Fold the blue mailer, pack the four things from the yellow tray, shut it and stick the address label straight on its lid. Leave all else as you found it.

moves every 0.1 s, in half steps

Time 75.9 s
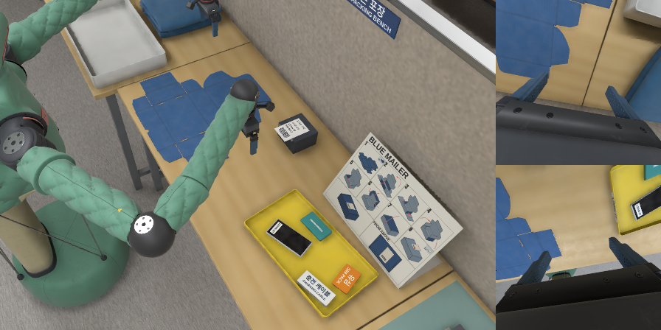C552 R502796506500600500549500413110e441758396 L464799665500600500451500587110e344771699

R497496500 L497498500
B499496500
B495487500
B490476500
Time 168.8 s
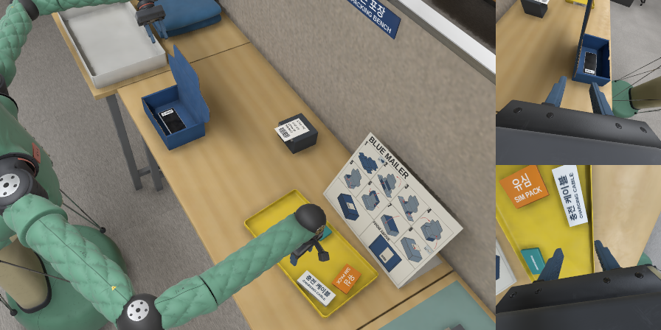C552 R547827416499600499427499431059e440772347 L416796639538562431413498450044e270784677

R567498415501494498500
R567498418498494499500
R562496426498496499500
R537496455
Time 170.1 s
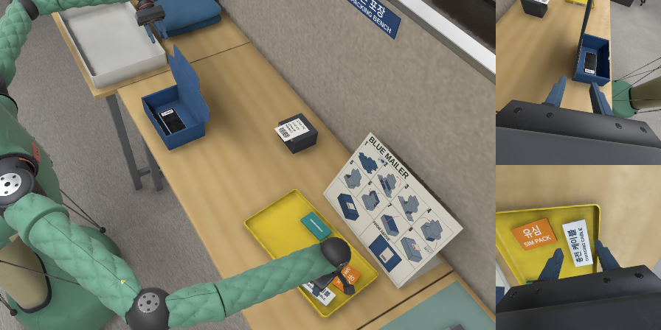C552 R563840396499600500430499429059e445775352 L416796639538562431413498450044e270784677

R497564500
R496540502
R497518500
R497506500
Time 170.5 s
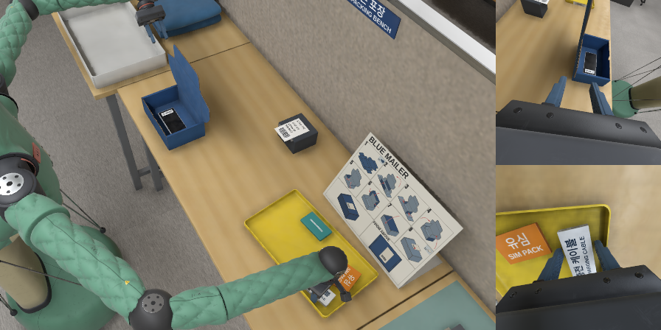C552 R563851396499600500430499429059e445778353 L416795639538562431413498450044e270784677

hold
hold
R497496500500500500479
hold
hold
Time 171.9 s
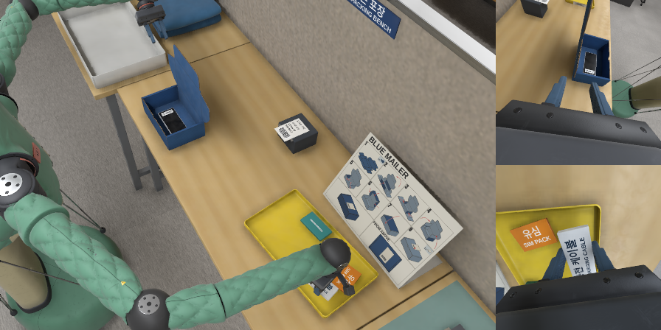C552 R563836396499600500430499428048e444775351 L416795639538562431413498450044e270784677

R496418502
R499458502
R499488502
hold
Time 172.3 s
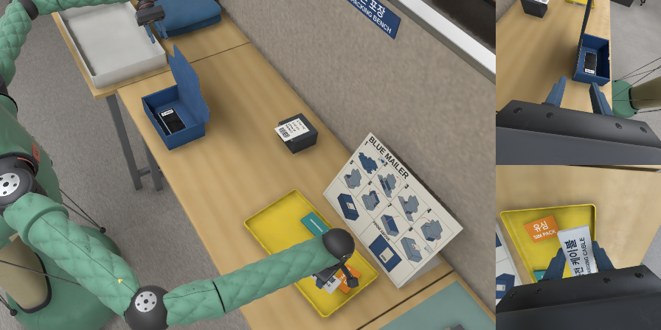C552 R563826396499600500430499429048e444771352 L416796639538562431413498450044e270783677

hold
hold
hold
R494492501
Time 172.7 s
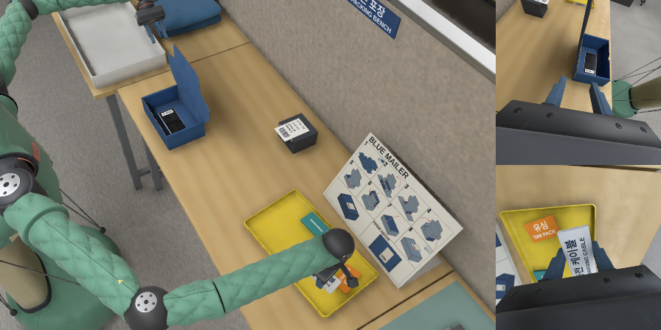C552 R563826396499600500430499429048e444771351 L416795639538562431413498450044e270783677

hold
hold
hold
R468496536500502500500
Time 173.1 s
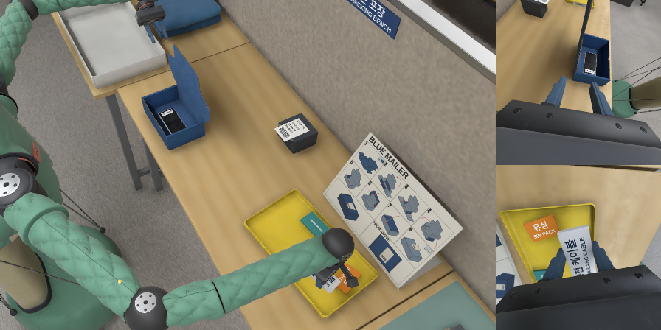C552 R562825397499600500430499429048e444771351 L417796639538562431413498450044e270783677

R437494573500504500500
R422494590498506499500
R424494588500506500500
R425496589502506501500
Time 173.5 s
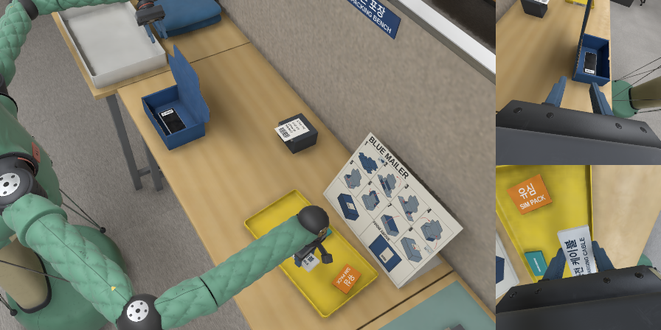C552 R549825413500600499427499431048e440772347 L416795639538562431413498450044e270783677

R425496589502506501500e504496505
R425496586502506501500e507496507
R425492586502508501500e509496511
R422496590500508500500
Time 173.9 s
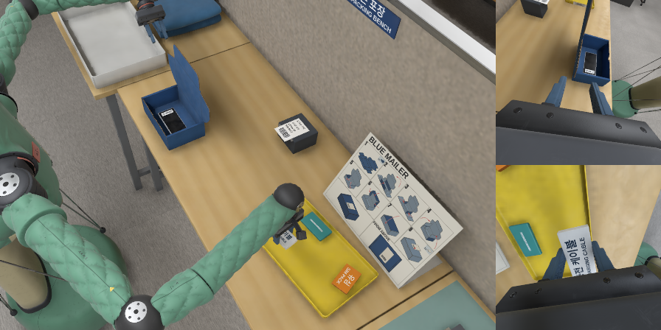C552 R533825432500600500424500435048e440771346 L417795639538562431413498450044e270783677

R425494589500506500500
R426494588502506501500
R425496586500506503500
R424496588500506503500e527492534
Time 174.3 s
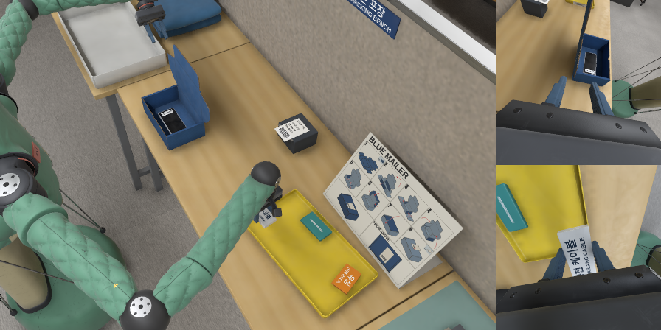C552 R515825453499600499421499439048e442771349 L416796639538562431413498450044e270784677

R425496589500506500500
R427496586500506500500
R426496588500506500500
R425496586502506501500
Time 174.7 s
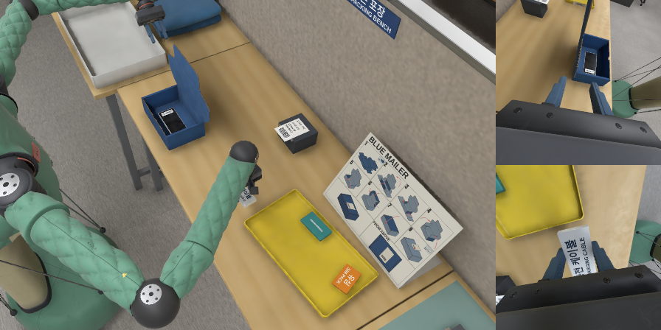C552 R500824472500600499418499443048e447770356 L416796639538562431413498450044e270784677

R426496585502506501500e537492555
R427496586502506501500e540488562
R426494588500508500500e540490562
R426496585500508500500e541496570
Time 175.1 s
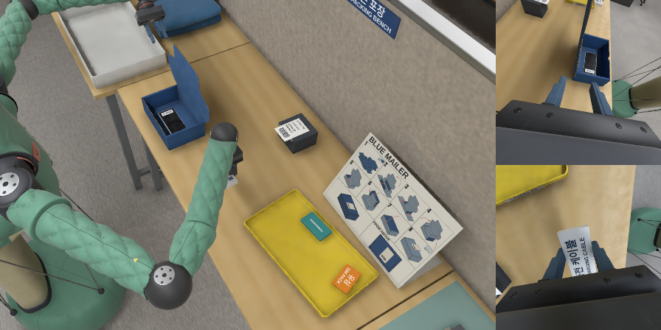C552 R484824491500600499415499447048e454768366 L416796639538562431413498450044e270783677

R425498586500506500500e542498576
R425496586e540490579
R427498583
R426496588502500501500
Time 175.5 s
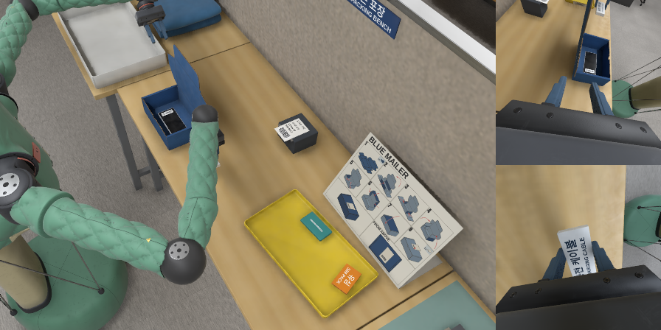C552 R470824507500600499414499449048e462766381 L416796639538562431413498450044e270784677

R430494590
R434496591e535494600
R440498592e531492605
R443498595e528498610
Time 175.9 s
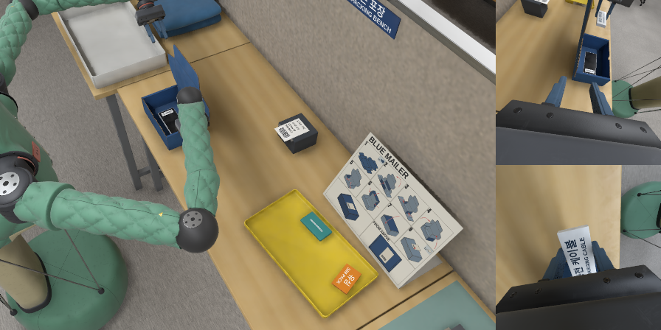C552 R455824530499600499414499449048e469764402 L416796639538562431413498450044e270783677

R442500596e523498617
R444498597
R446498594
R445496596
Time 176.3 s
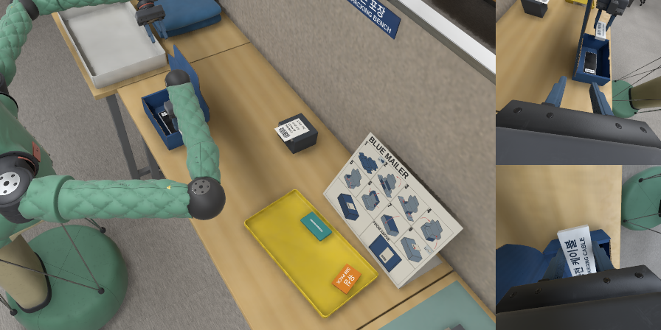C552 R443824551499600499414499449048e473763426 L416796639538562431413498450044e270784677

R444498597
R445498596e497500620
R447504592e492500616
R458532573
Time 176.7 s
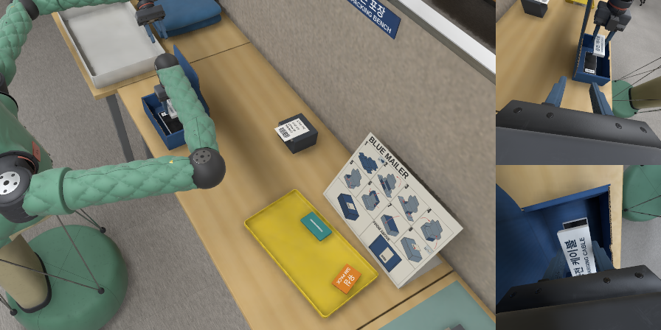C552 R433825570499600499414499449048e472762451 L416796639538562431413498450044e270783677

R472568546
R490594515
R505598489
R507574483
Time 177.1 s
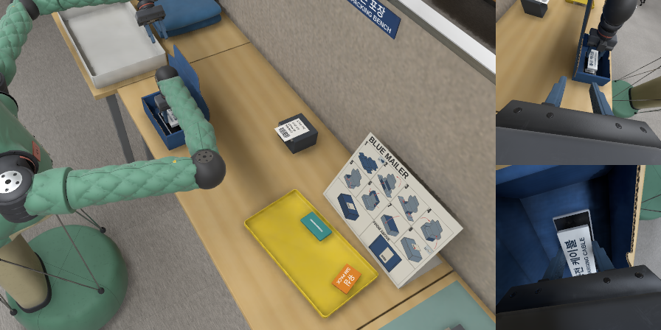C552 R430845575499600499414499449048e472772457 L416796639538562431413498450044e271783677

R501538491
R498520496
R498512499
R501506498
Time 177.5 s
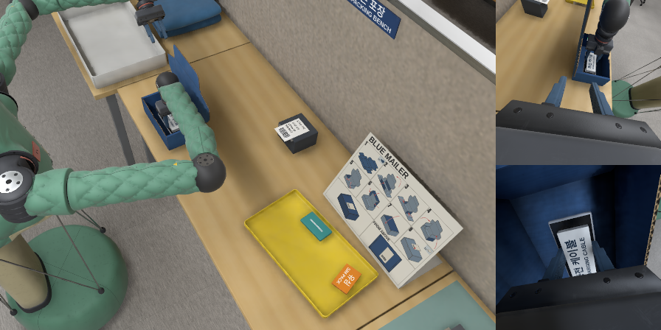C552 R430850575499600499414499449048e472776457 L416796639538562431413498450044e270783677

hold
hold
hold
R500496497498500499515
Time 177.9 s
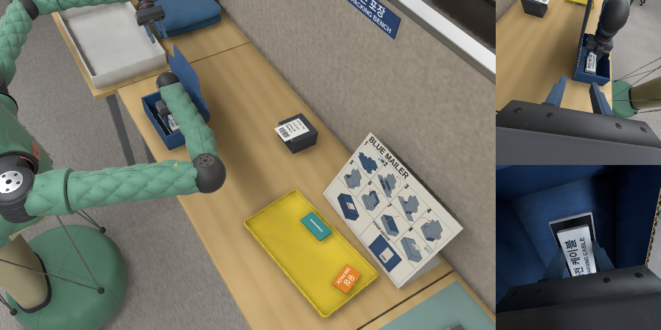C552 R430850575499600500414499449048e472776457 L416796639538562431413498450044e270783677

R500494497
R500492497
R500490497
R500484497
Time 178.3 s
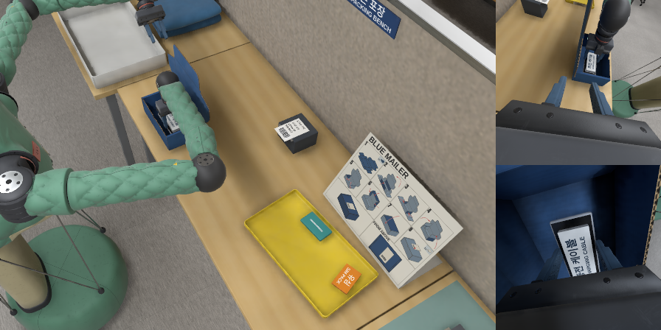C552 R430849575499600499414499449063e472776457 L416796639538562431413498450044e270783677

R500474497
R501440496e500474500
R504408491e499452494
R512400476
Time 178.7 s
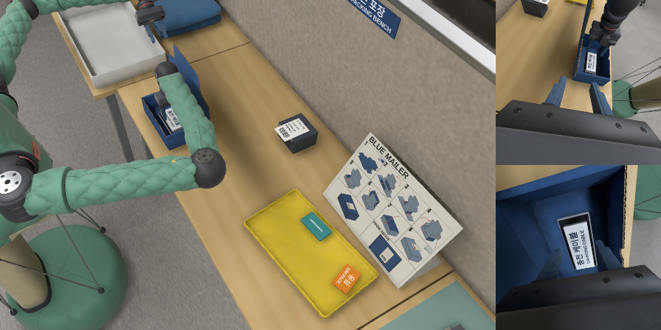C552 R431837574500600499414499449063e472768455 L416796639538562431413498450044e270783677

R523414457
R537442433
R547474413
R549492402
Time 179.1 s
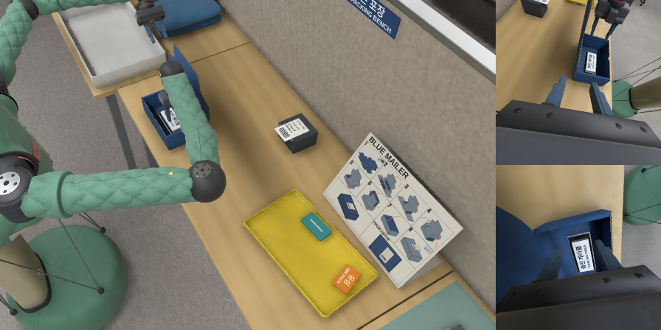C552 R440825558500600500414499449063e473763440 L416796639538562431413498450044e271783677

R550496401500500500503e499504401
R551496399e495506396
R548494404e490506403
R552496402e486510398
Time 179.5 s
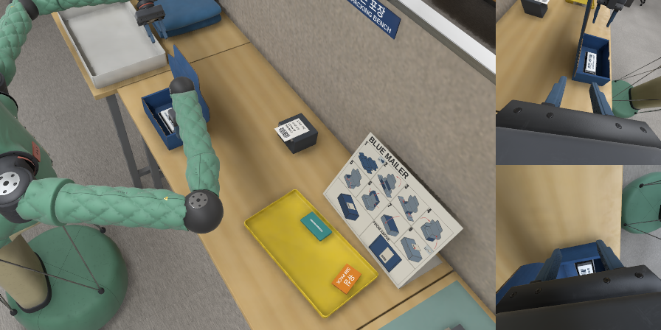C552 R449824540500600500414500449066e472763416 L416796639538562431413498450044e270783677

R552496405500498500500e482512407
R562496412e481514416
R573500417500498500500e479512422
R582500428
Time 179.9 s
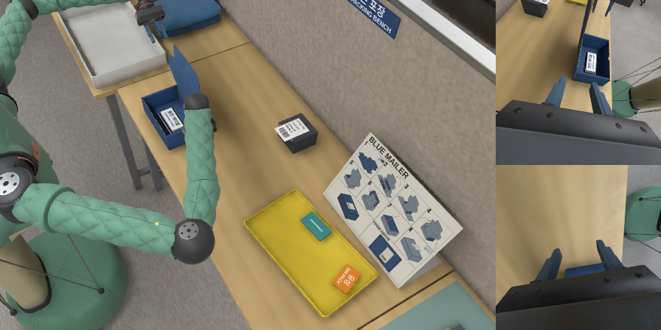C552 R465824519499600500415500448066e467765394 L416796639538562431413498450044e270783677

R586500436498496499500
R591500440
R593500441500498500500
R591498440500498500500e487504469
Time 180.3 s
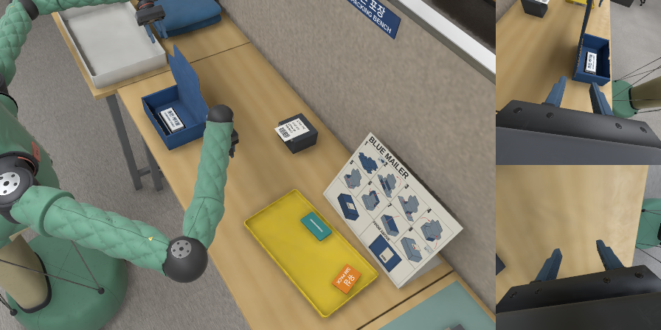C552 R482825508499600500416499446066e463767383 L416796639538562431413498450044e270783677

R591498440e491502479
R591498440500496500500e491504479
R591502440
R593502438498498499500
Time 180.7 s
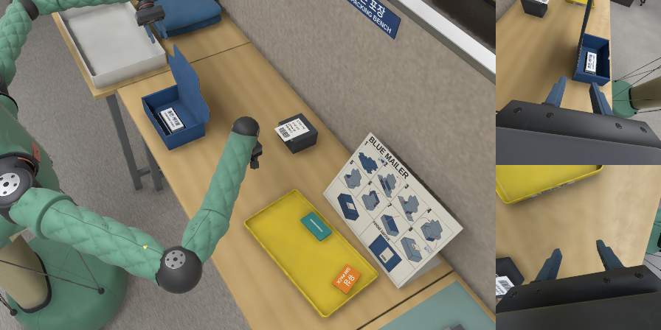C552 R505825494499600500417499444066e460768376 L416796639538562431413498450044e270784677

R591500440500498497500
R589500443
R591500440500498500500e502502504
R591500440500496500500
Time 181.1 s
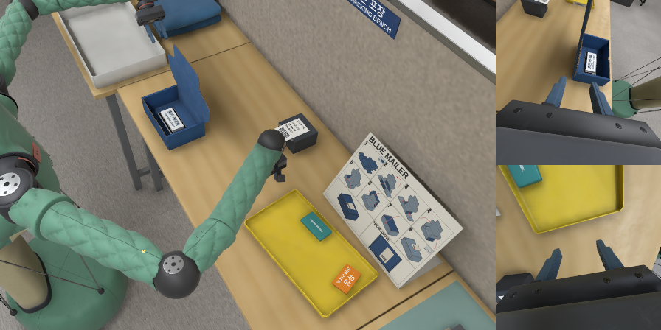C552 R525826481498600500418499442066e458769373 L416796639538562431413498450044e270784677

R591498440
R590500441500498497500
R591498440500496497500
R590500441
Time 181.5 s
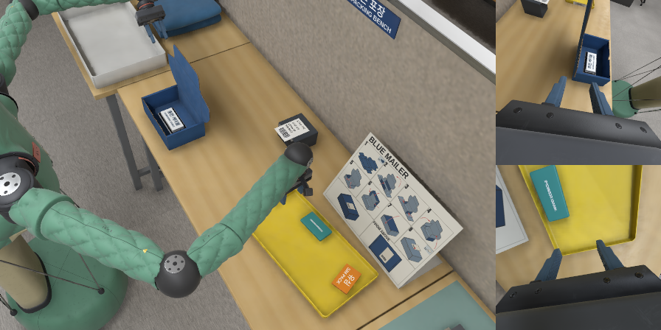C552 R545826468499600500420499440066e459770374 L416796639538562431413498450044e270783677

R591500440498498499500e516498536
R592500442498498499500
R583496448500498497500
R550498467501498498500
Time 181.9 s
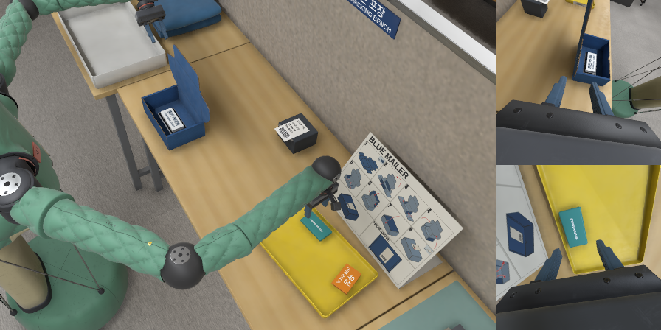C552 R563827457499600500420499439066e461769380 L416796639538562431413498450044e270783677

hold
R499496502
hold
R497500505498500499460
